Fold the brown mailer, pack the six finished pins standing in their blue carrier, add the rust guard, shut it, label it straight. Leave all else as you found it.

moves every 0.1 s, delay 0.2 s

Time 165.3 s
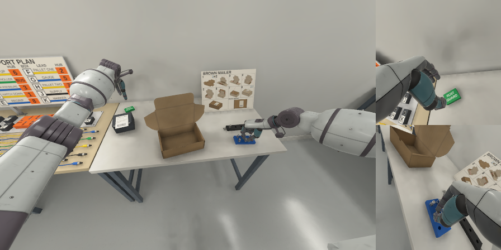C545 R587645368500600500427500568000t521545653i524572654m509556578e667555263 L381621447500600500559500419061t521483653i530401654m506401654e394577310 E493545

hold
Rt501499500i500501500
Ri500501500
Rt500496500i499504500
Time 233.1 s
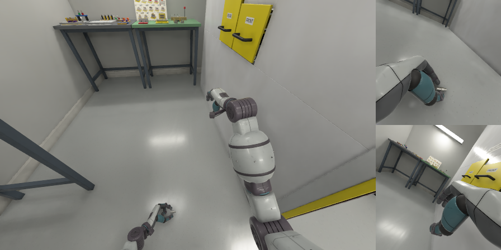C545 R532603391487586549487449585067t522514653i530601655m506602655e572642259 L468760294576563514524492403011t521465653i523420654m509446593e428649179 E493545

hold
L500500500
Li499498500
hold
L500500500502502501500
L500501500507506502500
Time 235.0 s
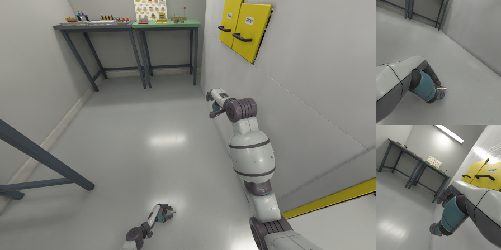C545 R532603391487586549487449585067t522514653i530601655m506602655e572642259 L468760294576564513516501401003t523460654i524427655m508446593e431650181 E493545

Lt498494500i501506500
Lt498497499i500503499
Lt499491497i501508497m500500497
Lt499486495i502512495m500501496
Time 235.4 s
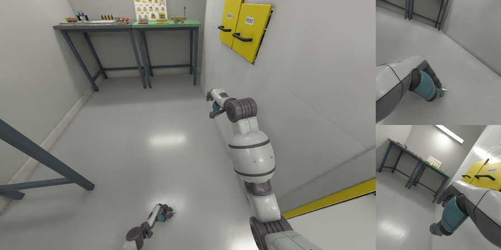C545 R532603391487586549487449585067t522514653i530601655m506602655e572642259 L468760294576564513516501401000t523457654i524431656m508446593e431650181 E493545

Lt499484495i502513495m500500496
Lt500484495i503514495m500500496
Lm500500496
Li502512496m500500496
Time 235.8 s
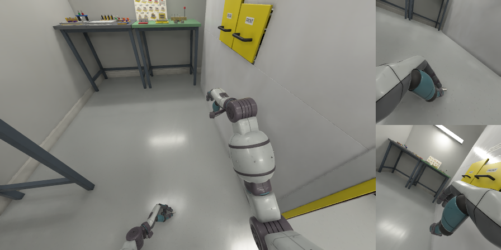C545 R532603391487586549487449585067t522514653i530601655m506602655e572642259 L468760294576564513516501401000t523455653i525434654m509446588e431650181 E493545

Lm500500496
Lt499494498i500504498m500500496
Lt499496499i500503499m500500498
L500501500t499502499i499495500m500500503
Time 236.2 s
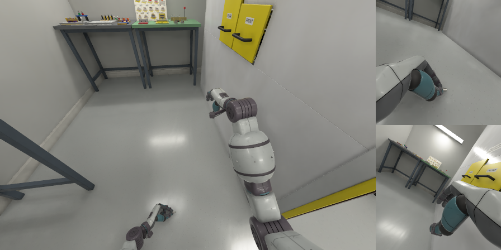C545 R532603391487586549487449585067t522514653i530601655m506602655e572642259 L468759294576564513516501401000t523452653i526436654m509446582e431650181 E493545

L500499500t498510500i497486501m500500508
L500498500t498512501i497483501m500501509
L500497500t499511501i498485501m500500507
L500495500t500505500i499494500m500500503
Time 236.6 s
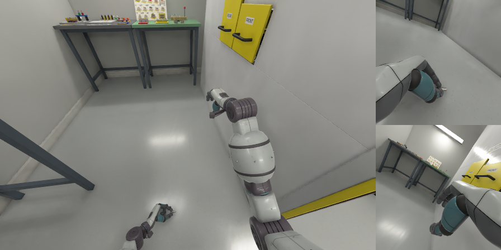C545 R532603391487586549487449585067t522514653i530601655m506602655e572642259 L468759294576564513516501401004t521460653i524424655m509446589e431649180 E493545

L500497500500500498500t500502500m500499502
L499499500500499493500
L499501500501499490500
L499502499501499489500
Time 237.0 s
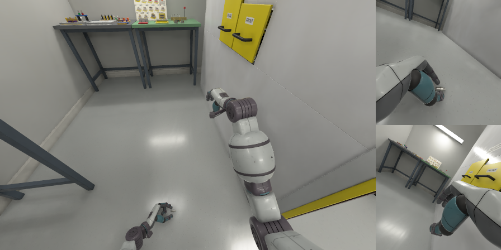C545 R532603391487586549487449585067t522514653i530601655m506602655e572642259 L468758294578561513517500401013t521466653i523418655m509446593e431650180 E493545

L500503500500499488500
L499503499500499488500
L499502500500500491500
L500502499500500495500
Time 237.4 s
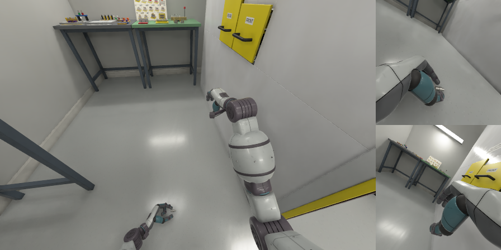C545 R532603391487586549487449585067t522514653i530601655m506602655e572642259 L468758294587548515518498402013t521466653i523418655m509446593e434651187 E493545

hold
L500500500
hold
hold
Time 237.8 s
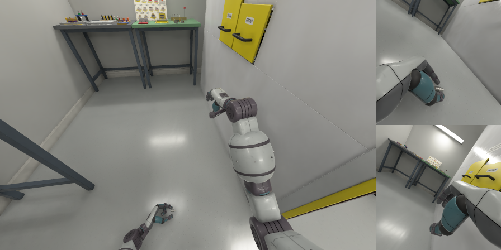C545 R532603391487586549487449585067t522514653i530601655m506602655e572642259 L468758294589544516518498402013t521466653i523418655m509446593e435651189 E493545

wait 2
L500501501
L501502503500501500500
L502502505
L502503505500501500500
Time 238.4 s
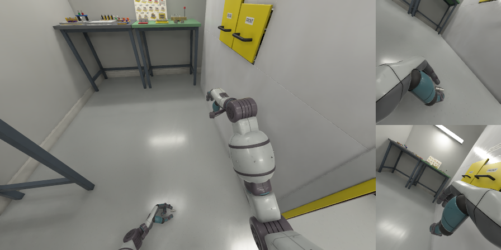C545 R532603391487586549487449585067t522514653i530601655m506602655e572642259 L468758295589544515518498402013t521466653i523418655m509446593e435651190 E493545

L501504503
L500504502
L500504500
L500504499
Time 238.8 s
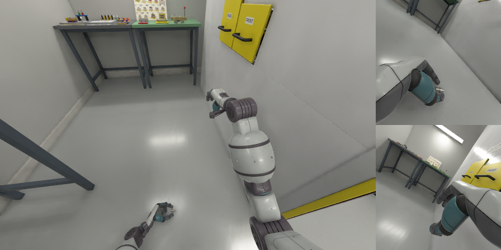C545 R532603391487586549487449585067t522514653i530601655m506602655e572642259 L469760296589544514517498401013t521466653i523418655m509446593e435652194 E493545

L500503500
L500503501
L500504500
L500500500t499499500
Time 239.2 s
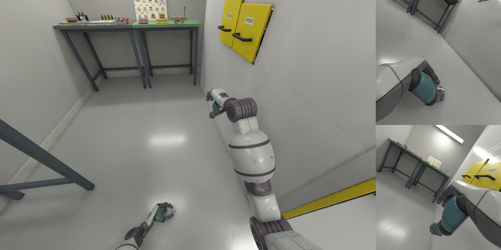C545 R532603391487586549487449585067t522514653i530601655m506602655e572642259 L469761296589543514517498401014t522466653i523418654m509446593e435652196 E493545

Lt498499500
Lt498499500
hold
hold
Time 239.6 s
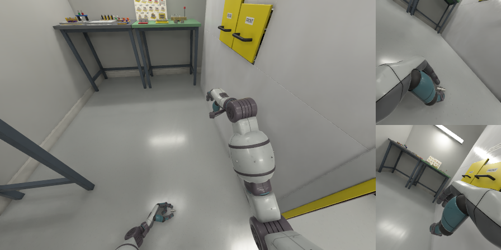C545 R532603391487586549487449585067t522514653i530601655m506602655e572642259 L469761296589544514517498401013t522466653i523418654m509446593e435652195 E493545

hold
L501501500497500500500
L501502500494500500500t499497499
L500502500495500500500t499494500i500503501
Lt500495500
Lt500496500i500504500
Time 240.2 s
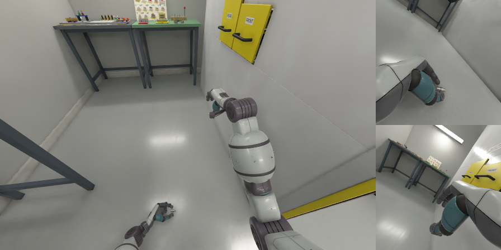C545 R532603391487586549487449585067t522514653i530601655m506602655e572642259 L469761296589544512517493402011t521464653i523419654m509446593e434651194 E493545

Lt500495500i500507500
hold
Lt500496500i500508499
Lt500495500i501509499
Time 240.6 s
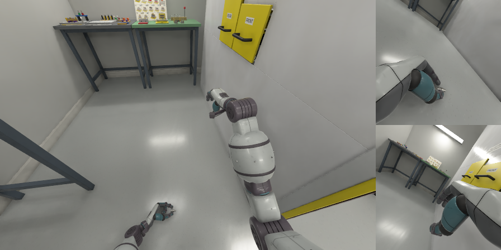C545 R532603391487586549487449585067t522514653i530601655m506602655e572642259 L468761297589544512517493402003t521458653i524423656m509446593e434651194 E493545

Li501508499
Lt500499499i501503499
Lt500495498i501506498m500500497
Lt500493497i501508497m500501496
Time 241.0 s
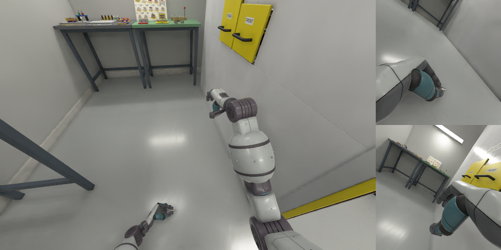C545 R532603391487586549487449585067t522514653i530601655m506602655e572642259 L468761297589544512517493402000t522455654i524428656m508446593e434651194 E493545

hold
Lt500492498m500500496
Lm500500496
Lm500500496
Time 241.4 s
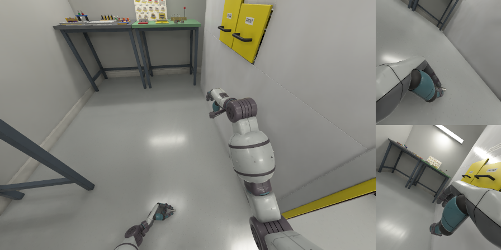C545 R532603391487586549487449585067t522514653i530601655m506602655e572642259 L468761296589545512517492402000t522456653i524429655m508446590e434651194 E493545

Lm501500496
hold
L501500499499500500500m500500496
L501498499
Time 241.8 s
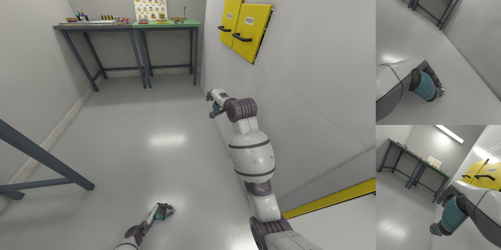C545 R532603391487586549487449585067t522514653i530601655m506602655e572642259 L468761296589544512517492402000t522455653i524429655m508446585e434651194 E493545

L501495499m500500496
L500493500t500495499i501505499m500499498
L500492500t500498499i500502499m500499500
L500490500i500501500m500500503
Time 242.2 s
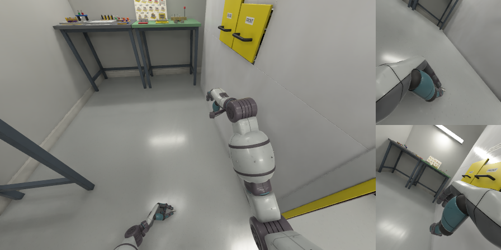C545 R532603391487586549487449585067t522514653i530601655m506602655e572642259 L469760296589545511517491402000t522452653i525432654m509445580e433651191 E493545

L500488500m500501504
L500488499t500502501i500498501m500501512
L500492500t500499501i500501501
Lt500498501i500502501
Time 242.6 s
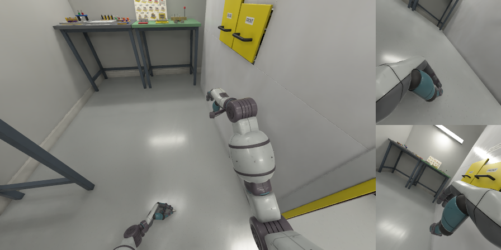C545 R532603391487586549487449585067t522514653i530601655m506602655e572642259 L469756296589545511517491402000t522452652i525433654m509445583e432651188 E493545

Lt500496500
Lt500499500i500503499
Lt500503500i500497500
Lt499518503i498485503
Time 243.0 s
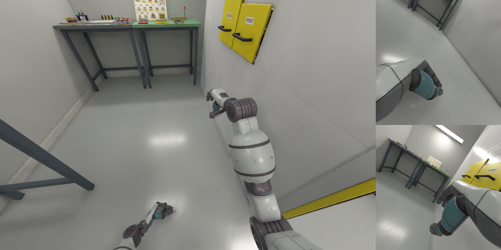C545 R532603391487586549487449585067t522514653i530601655m506602655e572642259 L469754296589545511517491402000t521451653i525433656m509446593e431650186 E493545

Lt500530503i497457502
Lt501549500i498452499
Lt501540498i499457495
Lt501527496
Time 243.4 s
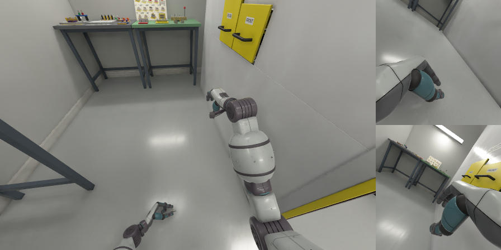C545 R532603391487586549487449585067t522514653i530601655m506602655e572642259 L469754296589545511517491402028t521474657i522406659m509446593e431650186 E493545

Lt500515496i500485496
hold
Li500497499
hold
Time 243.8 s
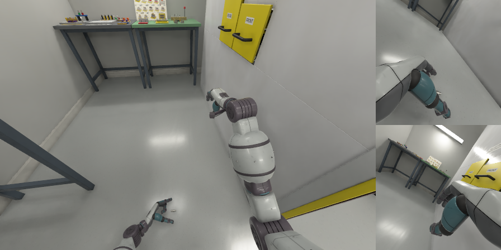C545 R532603391487586549487449585067t522514653i530601655m506602655e572642259 L469754296589544511517491402082t522511653i522372653m509446593e431650186 E493545

hold
L500497500499501504500t500497501i500502501
L501494500499501508500t500495502
L500492500500501509500i500504501
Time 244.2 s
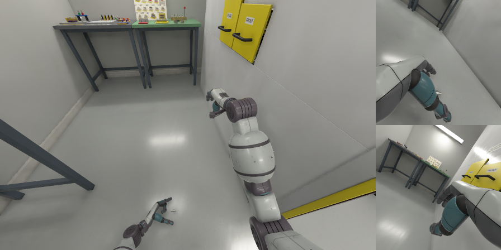C545 R532603391487586549487449585067t522514653i530601655m506602655e572642259 L469754296588546511517491402084t522513652i522371653m509446593e430650185 E493545

L501491500500501509500t499495501i499504501
L501492500500501509500t499497500i499504501
L501492500500501509500t500497501i500507502m500500498
L501492500499501509500t500500499i500502500m500500499
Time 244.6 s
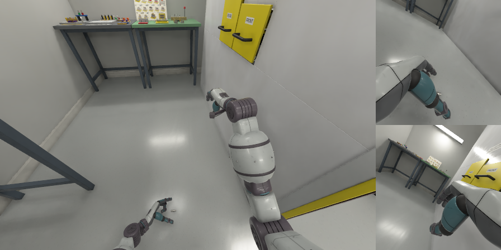C545 R532603391487586549487449585067t522514653i530601655m506602655e572642259 L469751296581558509516493402075t521507654i521376654m509446593e425648179 E493545

L501492500499501509500t500497500i500503500m500500501
L501492499500501509500i500502499m500500501
L501492499500501509500t500496500i500503500
L501492499499501509500t500496500i500503500
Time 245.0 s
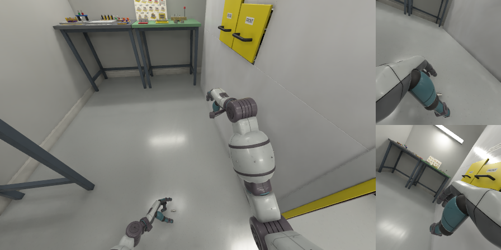C545 R532603391487586549487449585067t522514653i530601655m506602655e572642259 L469748296573568507516494401070t521504654i521382655m509446593e416645176 E493545

L502492501500501509500t500495500i500504500e483494500
L504493501500502509500e501499494
L503496500500501509500t500496500i500504500e518504488
L503498500500501510500i500503500
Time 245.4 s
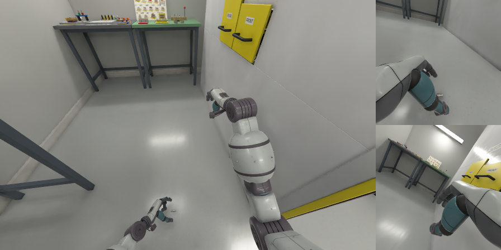C545 R532603391487586549487449585067t522514653i530601655m506602655e572642259 L469745296564577506515496401062t521499654i521386655m509446593e410643175 E493545

L501499501500501511500t500496500i500505500
L501500501499501511500t500494500
L501500501499501511500t500492499i500504500
L502500500499501511500t500491494i500504500
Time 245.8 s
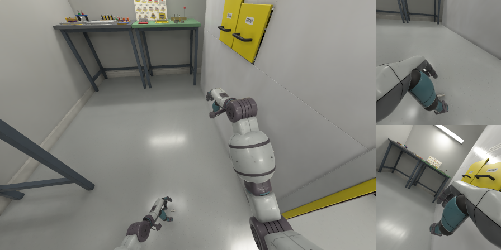C545 R532603391487586549487449585067t522514653i530601655m506602655e572642259 L469745296554584505514497401056t522495654i521391655m509446593e420645171 E493545

L503500500500502511500t500496498i500505498e526503494
L503501499500502511500t500498497i500504497e518502496
L502501500499501512500t500498495i500505493e513501498
L502502500499501512500t502493489i501504492e512501499
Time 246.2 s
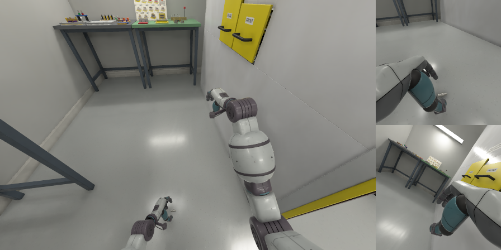C545 R532603391487586549487449585067t522514653i530601655m506602655e572642259 L469746296539592503512498401044t522486650i522398653m509446593e433647167 E493545

L502501501500501511500t501494489i501504492e511501500
L503501500499501511500t501495490i501503492e510502500
L503501500499501511500t501495493i502504492e509502501
L503502501500501511500t501495496i502504493e508501502
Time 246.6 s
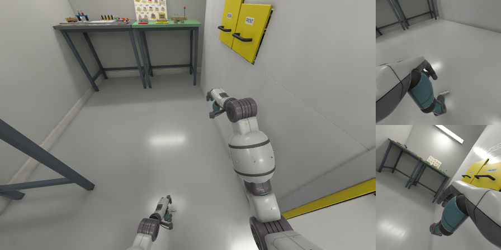C545 R532603391487586549487449585067t522514653i530601655m506602655e572642259 L470746296524597501511499401033t523478638i523404642m509446593e437647167 E493545

L502502500500501510500i501504496e505501503
L502501500499501507500t500502502i500500501e496501504
Lt500500501i500502500m500500498e486500505
Lt500501499i500502499m499500500e480499506
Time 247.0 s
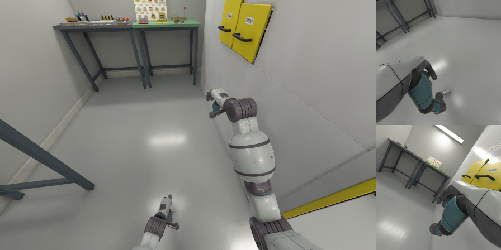C545 R532603391487586549487449585067t522514653i530601655m506602655e572642259 L470747296511599500510499400027t524474634i525408636m509446593e439648168 E493545

L500501499500500502500t500497498i500503498m500500501e482499506
L501502500500501505500i500503499m500500501e489500507
L502503500500502508500t500495500i501505500e496501507
L502506500499501507500t500496500i501505500e499501507
